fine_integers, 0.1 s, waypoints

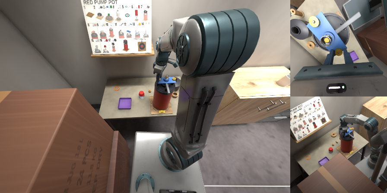R 489 77 1046, -1 0 -100, -90 43 1, 30. Base. Head 2 54. Camera -4 153 1512, 58 2 -81, 4 -100 0
48857,7662,104580,16782,-26463,-62,3045,0,0,0,383,9477

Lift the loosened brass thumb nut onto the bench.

48823,7760,104586,9432,-29956,9,1745,67,1,6,220,9398
